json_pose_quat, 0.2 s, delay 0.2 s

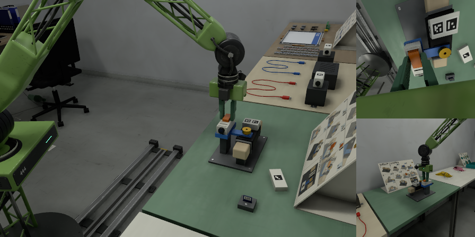R 903 42 126, 0 0 -100, 93 -37 0, 25. Base. Camera 843 -870 648, -10 87 -49, 99 8 -6
{"arm": {"position": [0.903, 0.042, 0.126], "rotation": [0.001, -0.829, -0.560, 0.000], "gripper": 0.025}, "base": [0.000, 0.000, 0.000]}

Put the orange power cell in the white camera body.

{"arm": {"position": [0.903, 0.042, 0.129], "rotation": [0.002, -0.829, -0.560, -0.001], "gripper": 0.032}}
